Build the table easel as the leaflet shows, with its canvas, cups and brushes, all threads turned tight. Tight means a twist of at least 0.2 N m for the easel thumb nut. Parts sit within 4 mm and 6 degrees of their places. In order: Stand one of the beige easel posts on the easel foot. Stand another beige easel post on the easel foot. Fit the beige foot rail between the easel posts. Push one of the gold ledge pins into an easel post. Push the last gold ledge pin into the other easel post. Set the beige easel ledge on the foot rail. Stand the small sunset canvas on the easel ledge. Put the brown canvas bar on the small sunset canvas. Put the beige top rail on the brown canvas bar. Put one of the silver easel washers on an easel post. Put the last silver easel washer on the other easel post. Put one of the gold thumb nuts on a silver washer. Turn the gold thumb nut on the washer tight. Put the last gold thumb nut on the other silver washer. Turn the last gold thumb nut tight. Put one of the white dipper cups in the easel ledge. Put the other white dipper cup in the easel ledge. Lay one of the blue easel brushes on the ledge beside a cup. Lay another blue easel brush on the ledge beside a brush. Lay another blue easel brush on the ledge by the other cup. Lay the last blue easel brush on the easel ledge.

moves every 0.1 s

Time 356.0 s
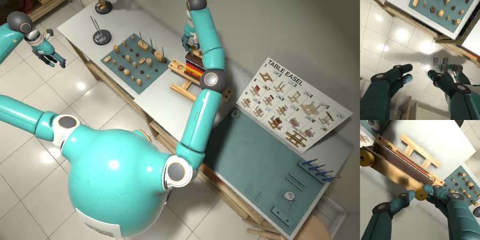C569 R517705418497600500400497495018t500482645i512515646m488519646e528663346 L363700395501600500595500467030t500525646i512477647m488477647e319663337

Rt500497500i500503500m500503500
Rt500497500i500504500m500504500
Rt500495500i500508500m500504500
Ri500508501m500502500
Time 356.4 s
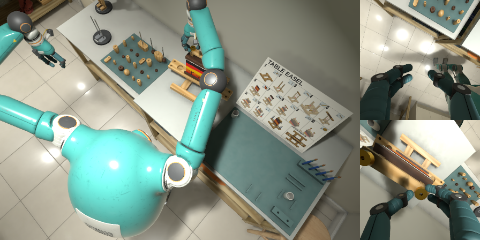C569 R517705418497600500400497495027t500477645i512520646m488523647e528663346 L363700395501600500595500468030t500525646i512477647m488477647e319663337

Rm500501500
Ri500502501
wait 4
Rt500499501
hold
hold
R500501500t500505500i500495500m500495500
R499501501500501500500t500506500
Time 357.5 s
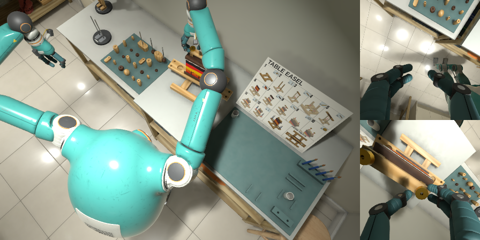C569 R517706418497600500400497495028t500477646i512522647m488522647e528663346 L363700395501600500595500467030t500525646i512477647m488477647e319663337

Rt500506500i500495500m500495500
R500501500t500506500i500495500m500495500
Rt500505500i500495500m500495500
Rt500504498i500497499m500498499
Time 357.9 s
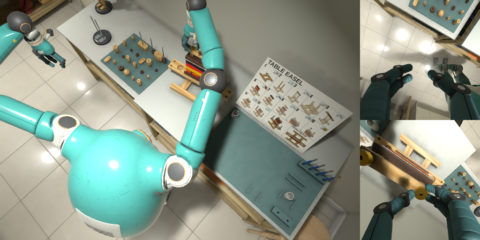C569 R517706418497600500400497496017t500483645i512518647m488517646e528663346 L363700395501600500595500467030t500525646i512477647m488477647e319663337

R500500500t500509496i500492497m500494498
Rt500514494i500488495m500490496
Rt500513495i500489496m500491497
Rt500514495i500488496m500490497
R500499500500504500500
R500499500500523499500
R501500499500540499500t500514494m500489496
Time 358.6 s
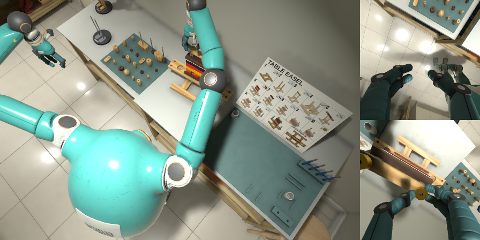C569 R517706418498600500400498510016t500484645i512518646m488517646e528663346 L363700395501600500595500467030t500525646i512477647m488477647e319663337

R501500499500531500500t500515493i500487495
R501500500500513500500t500516493i500486495m500487495
Rm500488495
hold
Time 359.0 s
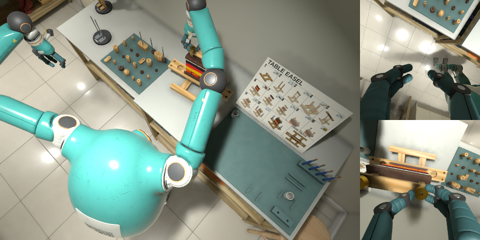C569 R517706418498600500407498536016t500484645i512518647m488517646e528662346 L363700395501600500595500468030t500525646i512477647m488477647e319663337

R500500500500503500500
R500500499500518500500
R500500499500531500500
R500499499500524500500
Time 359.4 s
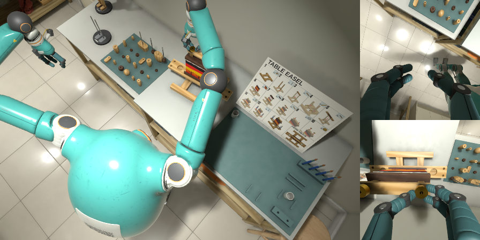C569 R517706418498600500414498552015t500484645i512519647m488513645e528662346 L363700395501600500595500467030t500525646i512477647m488477647e319663337

Ri500484494m500494498
hold
R500500500501501500500
hold
